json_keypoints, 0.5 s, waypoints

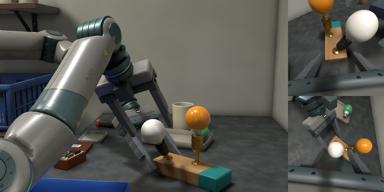R 680 175 137, 39 43 -81, 92 -24 31, 85. L 720 237 24, 55 -49 -68, -66 -75 0, 100. Camera 669 -603 345, 0 98 -17, 100 0 -1
{"right": {"points": [633.9, 123.1, 234.3, 632.0, 187.8, 120.5, 728.4, 162.8, 152.9]}, "left": {"points": [654.0, 295.0, 105.1, 680.0, 191.7, 23.7, 759.4, 281.5, 23.3]}}

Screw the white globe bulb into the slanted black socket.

{"right": {"points": [582.7, 63.5, 277.8, 596.9, 147.0, 177.9, 687.8, 115.4, 219.4]}, "left": {"points": [623.5, 314.3, 145.2, 650.2, 211.4, 63.5, 729.2, 301.6, 63.6]}}
